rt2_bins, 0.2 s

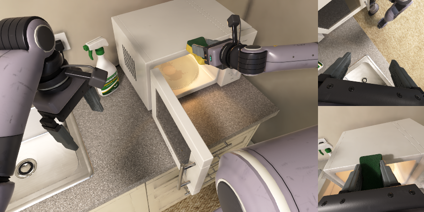R 565 -179 313, 91 0 -40, 0 -100 1, 45. L 413 242 360, -13 -11 -98, -67 75 1, 94. Camera 94 226 767, 55 -29 -78, -47 -88 0

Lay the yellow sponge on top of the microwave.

0 158 130 140 128 128 128 137 128 128 128 128 128 128 1
